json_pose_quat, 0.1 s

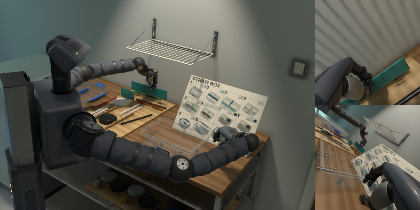R 658 -227 916, 9 49 -87, 14 86 50, 26, tips 15 26 124, 24 67 125, 6 67 125, -10 40 66, -22 39 59. L 708 480 894, 10 6 -99, -89 -43 -12, 0, tips 15 -39 124, 24 -53 126, 5 -53 125, -10 -40 61, -21 -40 55. Base. Camera -247 -1222 1705, 46 78 -43, 87 -48 6
{"right": {"position": [0.658, -0.227, 0.916], "rotation": [0.024, 0.079, 0.963, 0.257], "gripper": 0.026, "thumb": [0.015, 0.026, 0.124], "index": [0.024, 0.067, 0.125], "middle": [0.006, 0.067, 0.125], "ring": [-0.010, 0.040, 0.066], "little": [-0.022, 0.039, 0.059]}, "left": {"position": [0.708, 0.480, 0.894], "rotation": [0.052, -0.846, 0.530, -0.029], "gripper": 0.000, "thumb": [0.015, -0.039, 0.124], "index": [0.024, -0.053, 0.126], "middle": [0.005, -0.053, 0.125], "ring": [-0.010, -0.040, 0.061], "little": [-0.021, -0.040, 0.055]}, "base": [0.000, 0.000, 0.000]}

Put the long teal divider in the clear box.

{"right": {"position": [0.657, -0.227, 0.916], "index": [0.024, 0.068, 0.126], "middle": [0.006, 0.068, 0.125], "ring": [-0.010, 0.041, 0.066], "little": [-0.021, 0.039, 0.060]}, "left": {"position": [0.706, 0.475, 0.914], "rotation": [0.121, -0.839, 0.526, -0.070], "thumb": [0.017, -0.056, 0.117], "index": [0.022, -0.044, 0.121], "middle": [0.005, -0.045, 0.121], "ring": [-0.010, -0.040, 0.058], "little": [-0.021, -0.040, 0.053]}, "base": [0.000, 0.000, 0.001]}
